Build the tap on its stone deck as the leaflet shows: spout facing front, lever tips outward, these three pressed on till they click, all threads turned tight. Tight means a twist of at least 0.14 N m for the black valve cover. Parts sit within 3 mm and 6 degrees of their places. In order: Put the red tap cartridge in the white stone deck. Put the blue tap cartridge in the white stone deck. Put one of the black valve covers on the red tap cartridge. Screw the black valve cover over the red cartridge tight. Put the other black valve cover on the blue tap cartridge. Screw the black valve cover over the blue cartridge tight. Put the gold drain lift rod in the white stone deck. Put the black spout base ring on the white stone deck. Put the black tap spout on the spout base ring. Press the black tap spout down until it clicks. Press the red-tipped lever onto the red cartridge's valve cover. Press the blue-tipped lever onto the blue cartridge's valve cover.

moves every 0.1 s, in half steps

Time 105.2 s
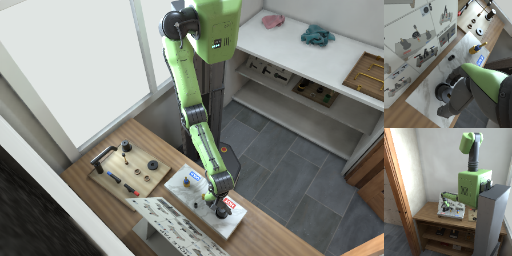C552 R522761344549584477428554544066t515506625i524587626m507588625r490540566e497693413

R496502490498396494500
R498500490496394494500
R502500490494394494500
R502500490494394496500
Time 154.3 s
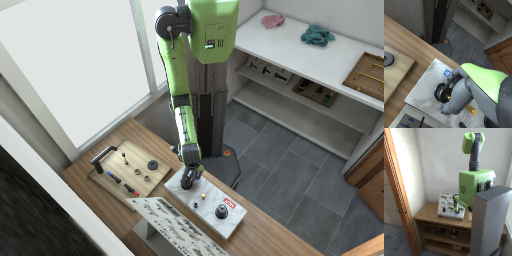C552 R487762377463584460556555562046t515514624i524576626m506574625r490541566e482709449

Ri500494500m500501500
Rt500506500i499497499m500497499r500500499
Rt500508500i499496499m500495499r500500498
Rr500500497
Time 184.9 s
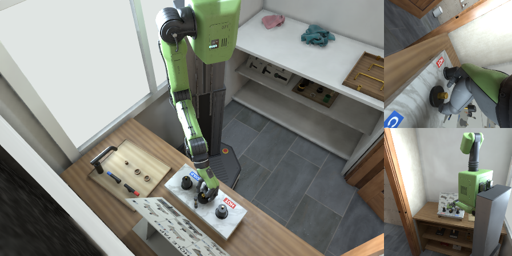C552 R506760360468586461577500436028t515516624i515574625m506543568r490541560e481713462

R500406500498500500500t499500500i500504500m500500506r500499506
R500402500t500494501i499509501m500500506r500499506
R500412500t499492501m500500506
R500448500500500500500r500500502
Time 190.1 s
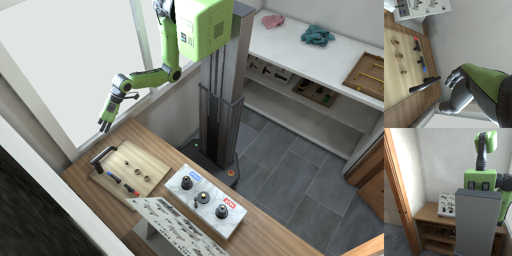C552 R392732437449586508482499402046t515516625i524577625m506577625r490540566e466713505

B500500486
R501500498
hold
hold
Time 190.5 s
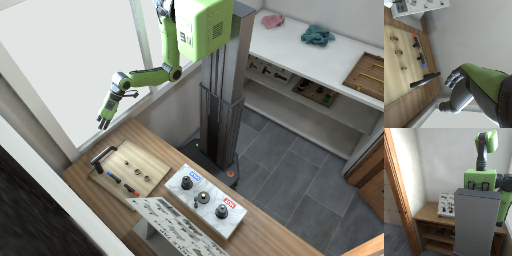C552 R390732440450586509480499402046t515516625i524577625m506577625r490540566e467713506

hold
hold
R498508490507494499500
R491518479516486498500
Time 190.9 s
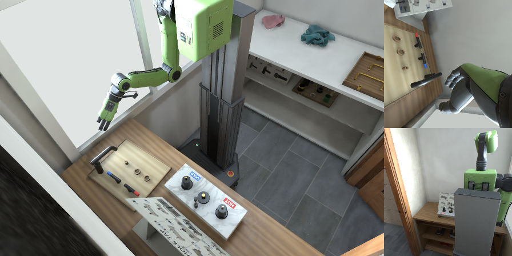C552 R390733438450586511483503401046t515516625i524577625m506577625r490540566e466712505

R482534460529472497500
R474548443541458495500
R472552436544450493500
R474552437542446492500
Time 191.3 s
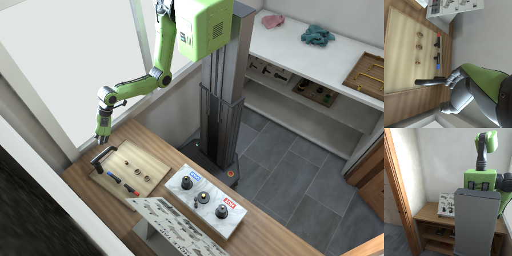C552 R384743427448583520516532407046t515516625i524577625m506577625r490540566e455708491

R478546443538448492500
R482542449532452492500
R484538454527456492500
R487534460523460492500
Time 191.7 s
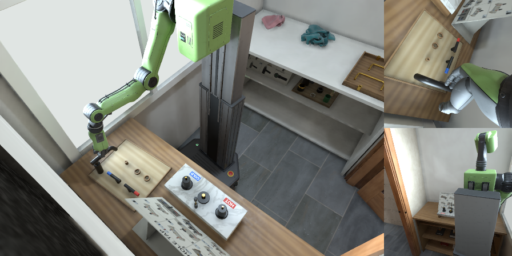C552 R379752416445581521548551429046t515516625i524577625m506577625r490540566e441697475

R491526470518468494500
R496520479512478496500
R500510489505488498500
hold
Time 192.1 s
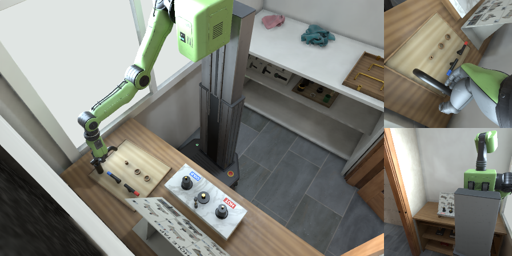C552 R377756412445581519559554440046t515516625i524577625m506577625r490540566e434688468

hold
hold
hold
hold
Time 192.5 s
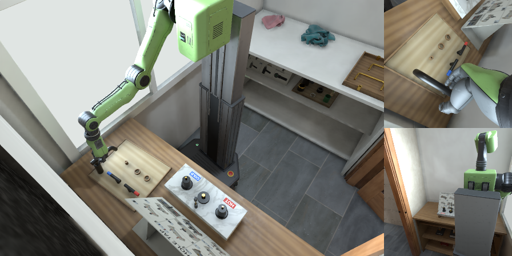C552 R378756412445581519559554440046t515516625i524577625m506577625r490540566e434688468

hold
R501502503
hold
hold
hold
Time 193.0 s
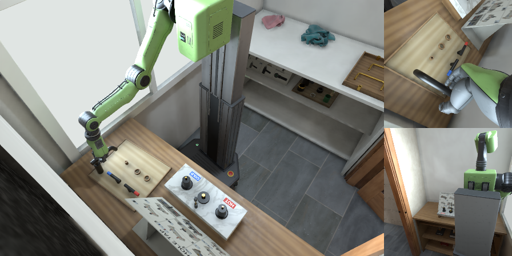C552 R378756413445581519559554440046t515516625i524577625m506577625r490540566e435689468

R501506498501500498500
R502516496
R500526494
R501534492503498499500
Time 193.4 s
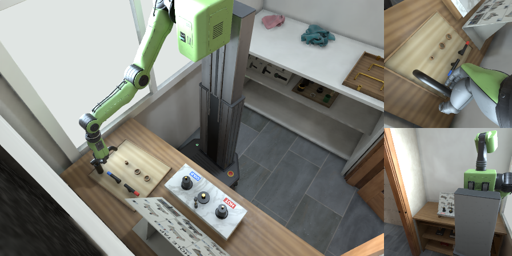C552 R378760412445581519559554440046t515516625i524577625m506577625r490540566e433686466

R502528494
R503520499500500500500
hold
hold
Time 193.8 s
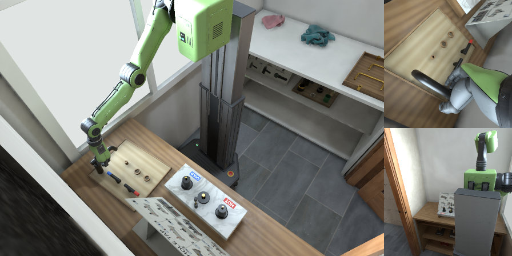C552 R378764412445581520560555441046t515516625i524577625m506577625r490540566e431683464

hold
Rt500505499i500497500m500496500
Rt500506499i500496500
Rt500505500i500496500m500495500
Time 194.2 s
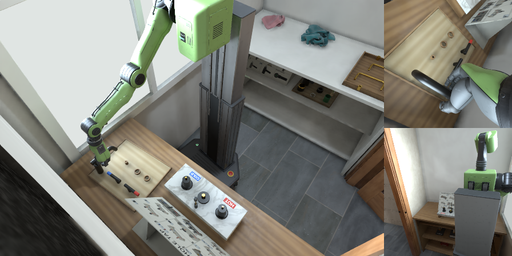C552 R378764412445581520560555441039t515520624i524575625m506574625r490540566e431683464

Rt500503500i500496500m500496500
Rt500503500i500496500m500496500
Rt500504500i500496500m500496500
Ri500496500m500496500
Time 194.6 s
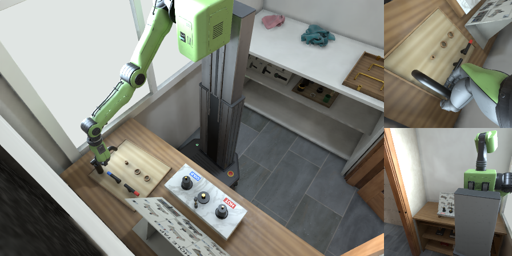C552 R378764412445581520560555441030t515524624i524569625m506569625r490540566e431683464

Rt500503500i500496500m500496500
Rt499504500i500496500m500495500
Ri500496500m500495500
R500500500t500504500i500496500m500501500
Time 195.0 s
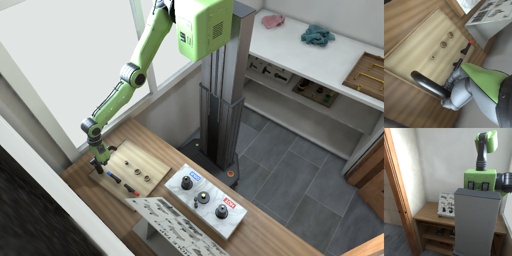C552 R378764412445581520560555441021t515528624i524564625m506565626r490540566e431683464

Rt500504500i500496500
Rt500499500i500496500
Rt501508498i499497499m500494498r500500499
Rt502518494i498493497m500489496r500500497
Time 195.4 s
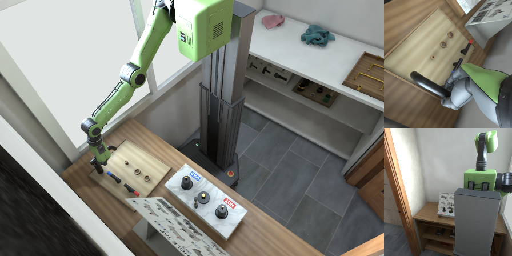C552 R378764412445581520560555441020t515529624i524562626m506565625r490540566e431683464

Rt503526490i498489495m499487495
R500500500t502524491r500500497
Ri499488496r500500497
R498498499r500500497
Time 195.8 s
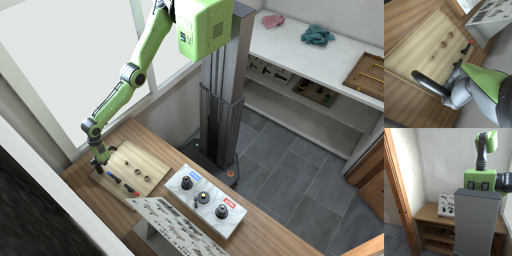C552 R378764412445581520560555441016t515532624i524562625m506564625r490540562e431683464

R498488499m500488495r500500497
R500476500
R501456498498498499500t502522492r500501497
R502442501
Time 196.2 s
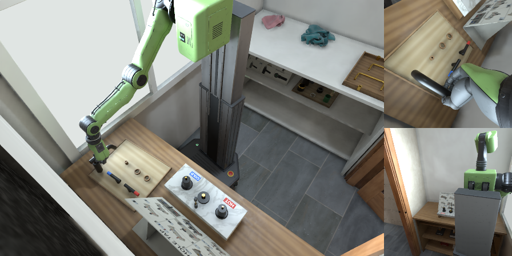C552 R378759411446582519560554442016t515532624i524562625m506564625r490541558e433686466

R500438504497502501500
R501442507496508500500r499501499
R504436517494516500500
R505424524491524501500
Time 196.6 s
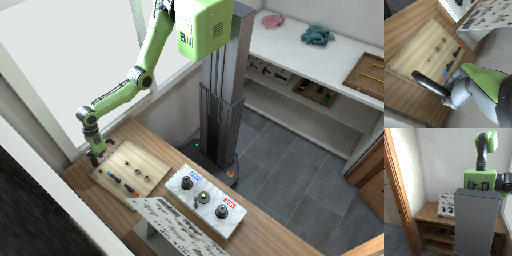C552 R379746413446582520556552436016t515532624i524563625m506564625r490542556e437691469

R507414531488528502500r500501499
R508406534488530504500
R509406536488532502500
R507406535488532502500
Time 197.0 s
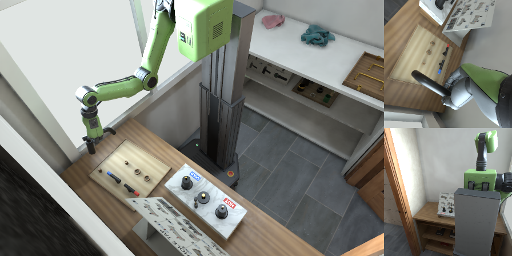C552 R382727420450583524540546421016t516532624i524563625m506564625r490543555e441696474

R505406535486532503500
R508408534486530503500
R508414532488528502500
R505424528488524502500
